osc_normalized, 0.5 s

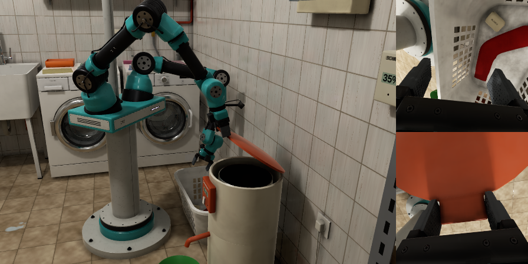R 674 -132 818, 19 17 -97, 67 -74 1, 70. L 323 368 367, -40 -26 -88, 69 54 -48, 94. Camera 1197 -1411 1302, -42 84 -34, 89 45 1

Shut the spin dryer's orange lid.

[-0.241, -0.229, -0.671, -0.172, 0.195, -0.011, -0.40, 0.000, 0.000, 0.000, 0.000, 0.000, 0.000, -1.00]
